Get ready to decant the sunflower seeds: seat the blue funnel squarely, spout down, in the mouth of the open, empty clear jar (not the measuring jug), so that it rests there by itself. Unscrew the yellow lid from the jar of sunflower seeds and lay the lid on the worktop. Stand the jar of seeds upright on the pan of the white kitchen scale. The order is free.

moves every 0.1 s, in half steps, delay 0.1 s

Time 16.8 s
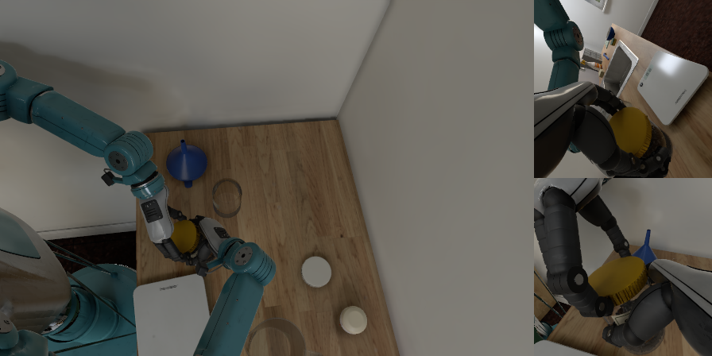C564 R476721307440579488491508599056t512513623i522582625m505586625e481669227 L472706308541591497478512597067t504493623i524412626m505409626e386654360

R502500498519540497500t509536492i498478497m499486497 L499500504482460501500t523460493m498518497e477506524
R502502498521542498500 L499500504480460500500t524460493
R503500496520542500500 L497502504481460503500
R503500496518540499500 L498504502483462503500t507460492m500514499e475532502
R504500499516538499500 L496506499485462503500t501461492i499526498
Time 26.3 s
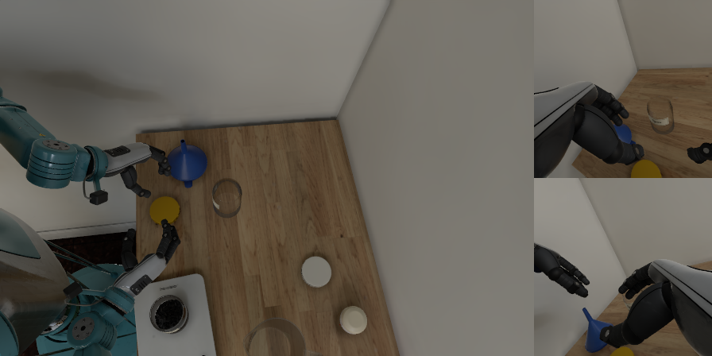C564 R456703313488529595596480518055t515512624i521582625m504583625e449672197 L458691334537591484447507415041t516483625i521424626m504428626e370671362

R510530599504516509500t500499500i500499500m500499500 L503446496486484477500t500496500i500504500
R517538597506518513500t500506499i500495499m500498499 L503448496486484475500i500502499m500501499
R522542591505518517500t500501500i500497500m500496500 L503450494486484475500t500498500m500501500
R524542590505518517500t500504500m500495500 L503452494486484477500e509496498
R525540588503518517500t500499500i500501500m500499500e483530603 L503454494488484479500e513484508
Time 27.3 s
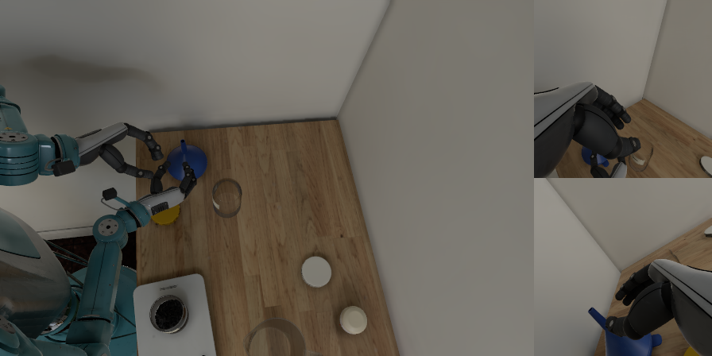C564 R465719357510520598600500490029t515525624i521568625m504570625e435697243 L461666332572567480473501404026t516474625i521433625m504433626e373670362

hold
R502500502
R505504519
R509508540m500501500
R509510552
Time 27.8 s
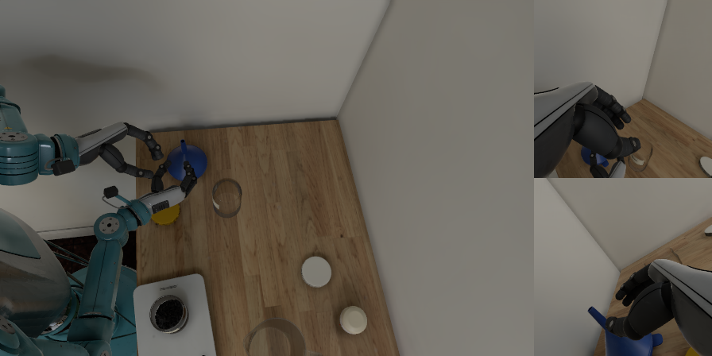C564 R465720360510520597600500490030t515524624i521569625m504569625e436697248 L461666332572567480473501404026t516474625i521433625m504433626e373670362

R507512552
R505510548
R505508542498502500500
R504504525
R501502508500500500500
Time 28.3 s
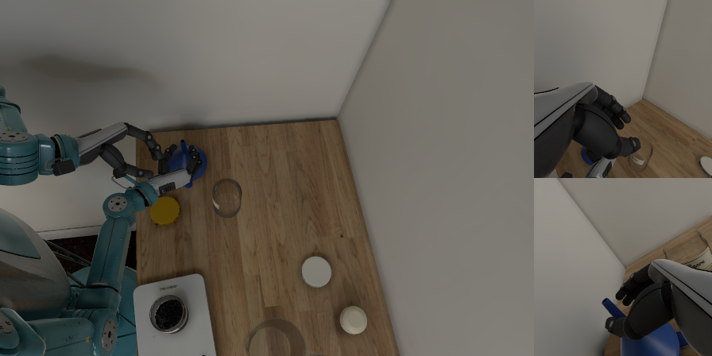C564 R467722372510520597599500490031t515524624i521569625m504570625e435696259 L461666332572567480473501404025t516474625i521433625m504433626e373670362

hold
R500500498
Rt500501500i500499500m500498500
Rt500504500i500496500m500496500
Rm500496500
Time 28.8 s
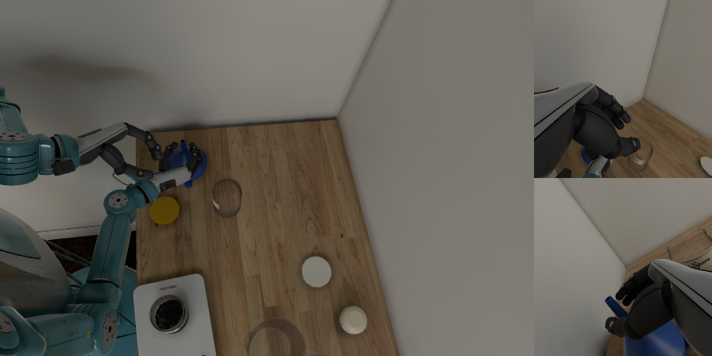C564 R467722373510520597599500490028t515525624i521568625m504568625e436696260 L461666332572567480472501404025t516474625i521433625m504433626e373670362

Ri500496500m500496500
Rt500503500i500496500m500496500
Ri500496500m500496500
Rt500503500i500496500m500496500
Rt500503500i500496500m500496500
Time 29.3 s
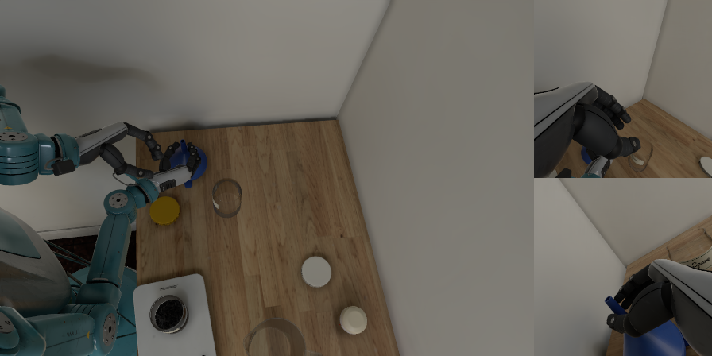C564 R467722373510520597599500490018t515529624i521562625m504563625e436696260 L461666332572567480472501404025t516474625i521433625m504433626e373670362

Rt500503500i500496500m500496500
Rt500503500i500495500m500495500
Rt500499500i500499500m499500500
Rt500507498i500497499m500499499
Rt501515496i500493497m500497498
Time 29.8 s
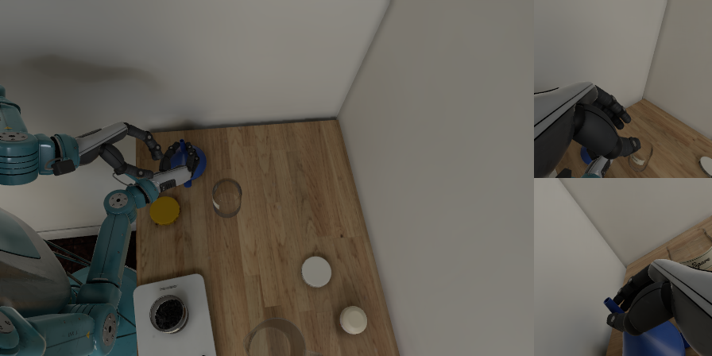C564 R467722373510520597599500490014t515530624i521559626m504559626e436696260 L461666332572567480472501404025t516474625i521433625m504433626e373670362

Rt502520493i499489495m500494497
Rt502518494
Rt502518494i499488496m500492497
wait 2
Rm501493497
R500498500
R500476500 L500500500500500498500e501494506
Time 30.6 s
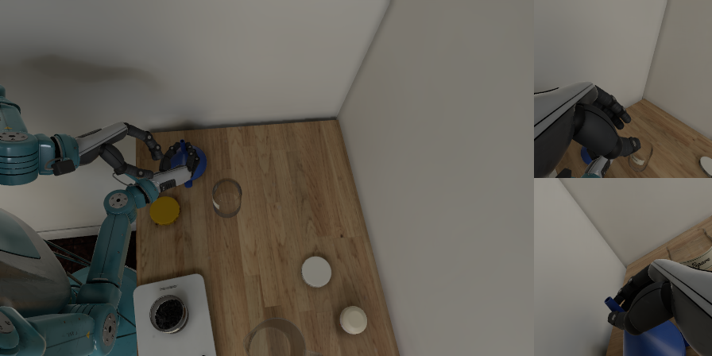C564 R467722372510520597599500490011t515533624i521558625m504559625e436696260 L461666332572567480472501404025t516474625i521433625m504433626e373670362

R502452498502500502500e503502486 L502498502e500490512
R512444490510502512500e522498480 L501498504500498498500e502486513
R522450482518502522500e542496473 L503500507501496496500e502488513
R526460480521502528500e546494472 L503500507
R526470478523502529500e531496473 L503498507501498496500
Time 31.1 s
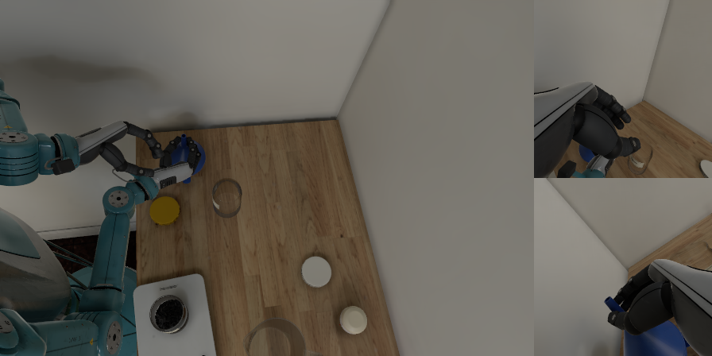C564 R470711370509513599599512489011t516533624i521558625m504559625e442696254 L462666333574565482474503403025t516474625i521433625m504433626e373667364

R526476478523502529500 L503498507501496496500
R526478478523502529500 L502498509499496496500
R526478478523502529500 L504498509499496494500
R527480476523502529500 L504498511501496494500
R526480478523502529500 L504498511501496494500
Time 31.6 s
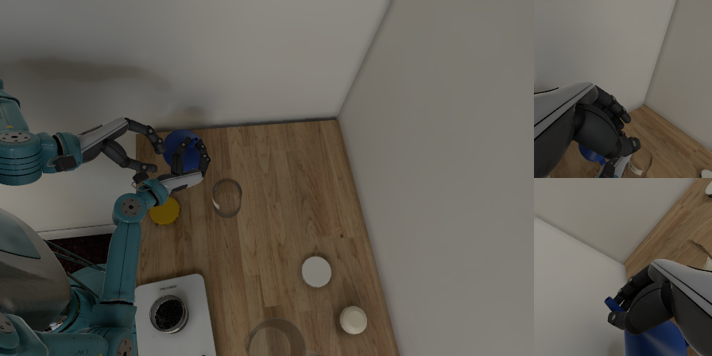C564 R477703364510494599591540493011t516533624i521558625m504559625e445695247 L463665336577561484477504403025t516474625i521433625m504433626e372668365

R526482478521502528500 L504498511499496494500
R524482478521502528500 L504498511499494494500
R524480478523502529500 L504498511501494492500
R526480478523502529500 L504498509501496492500
R526482478523502531500 L504498511501496494500
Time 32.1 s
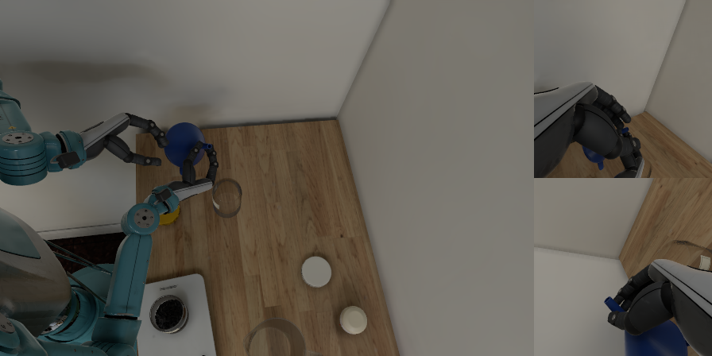C564 R484698359515479597579562501011t516533624i521558625m504559625e446695243 L464665338581557488482505402025t516474625i521433625m504433626e371668365

R524484480523502531500 L504498511499494494500
R524484480521502528500 L506498511499494494500
R524486480521504528500 L508498512501496492500
R524486480523504529500 L508500510501496492500
R524488480523502529500 L510502510499494494500e502498500
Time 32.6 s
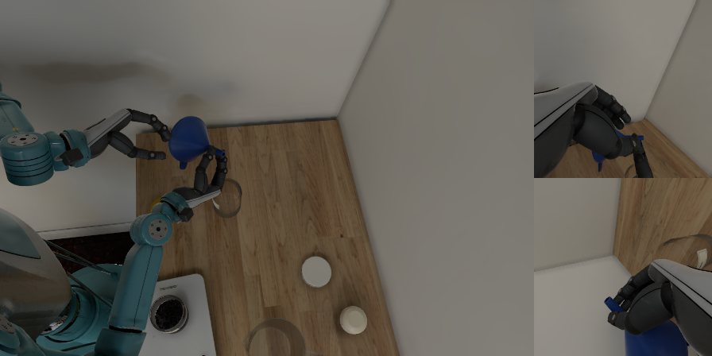C564 R491693353525465590559579515011t516533624i521558625m504559625e447694238 L466664341585552491486506401025t516474625i521433625m504433626e371669364

R524490478523502529500 L513502508499496494500
R526492478523502529500t501518494 L515504507501496496500
R524494480523502529500e516490481 L515508505500498498500
R524494480521502528500e524488480 L516508503500498498500
R524494480521502530500e518490481 L516508501
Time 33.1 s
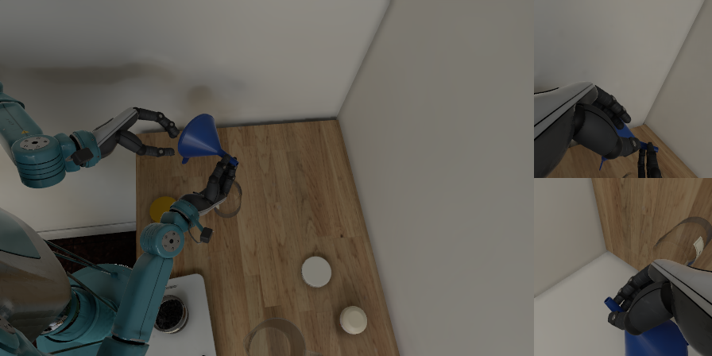C564 R498690347538455581536587532011t515533624i521558625m504559625e448692234 L469665344587548495490507401025t516474625i521433625m504433626e372669364

R524496480523502531500e513492482 L514508499e508494499
R524494480523502529500e513490482 L511506498e509488506
R524496480521502528500e511492484 L508504499e507486507
R524496480521502528500e511492484 L508504499e507486507
R519496483518502524500e510492488 L508504499e507486507
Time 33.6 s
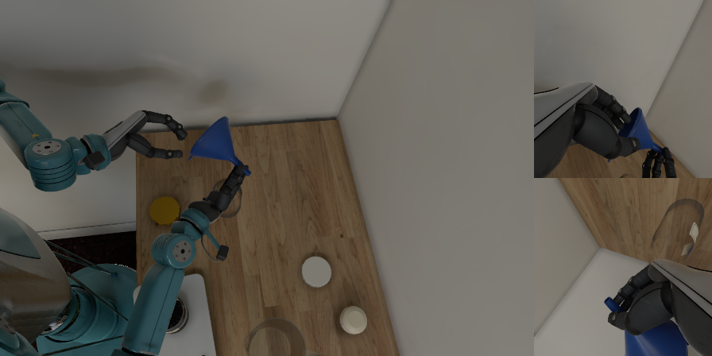C564 R505688341552452570513586550011t515533624i521558625m504559625e453690229 L473666344588548495491507401025t516474625i521433625m504433626e374667364

R515496486513502517500e510492490 L508502499e507486507
R507498493508500510500 Le503492505
R502500498
hold
hold
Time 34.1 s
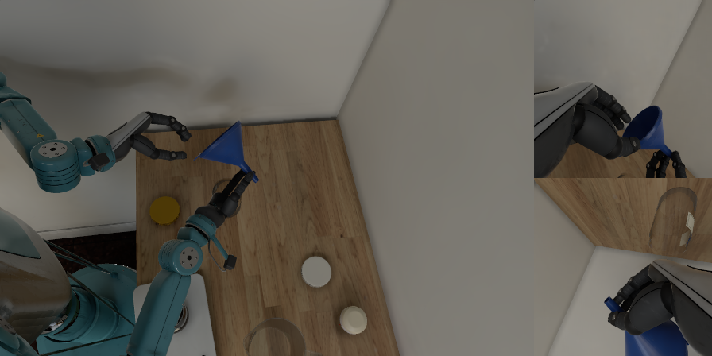C564 R509688338560452564502581559011t515533624i521558625m504559625e454688227 L474667344588548495491507401025t516474625i521433625m504433626e375664365

L519512495498498500500e515490495
L536524492496494497500e529482485
L544528492e531488477
L543524496e525494474
L539520497500498500500e521498475
